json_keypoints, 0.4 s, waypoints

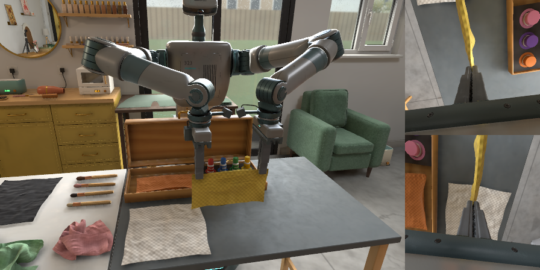R 642 -80 185, -3 0 -100, 100 1 -3, 2. L 639 128 185, -3 0 -100, -100 -1 3, 2. Base. Camera 1376 -188 600, -92 15 -36, 15 99 1
{"right": {"points": [646.3, -79.7, 305.2, 631.1, -79.8, 185.7, 653.4, -79.6, 184.9]}, "left": {"points": [643.4, 128.3, 305.4, 628.2, 127.8, 185.8, 650.5, 128.1, 185.1]}, "base": [0.0, 0.0, 0.000]}

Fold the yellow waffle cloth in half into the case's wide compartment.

{"right": {"points": [630.3, -153.7, 305.8, 605.1, -154.7, 188.0, 625.9, -154.4, 185.4]}, "left": {"points": [628.5, 53.5, 306.5, 603.2, 53.1, 188.7, 624.1, 53.3, 186.1]}, "base": [0.1, 0.8, 0.000]}
